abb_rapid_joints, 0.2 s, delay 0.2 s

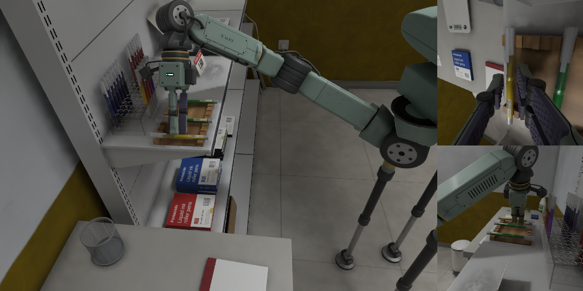R joints 45 109 -60 53 -64 105 43, 823 -60 268, 16 50 -85, -25 -81 -53, 17. Torso joints 591. Base. Camera 786 532 728, -8 -73 -68, -98 17 -7
MoveAbsJ [44.6,108.6,-59.7,53.0,-64.2,105.3,42.7], vmax, fine, tool0;
g_MoveTo 17.0;
Set_torso [591.2];
Set_base [0.0,0.0,0.0];

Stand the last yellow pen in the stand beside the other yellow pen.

MoveAbsJ [44.7,107.7,-60.0,54.4,-64.1,104.5,43.5], vmax, fine, tool0;
g_MoveTo 8.0;
Set_base [0.0,0.1,0.0];
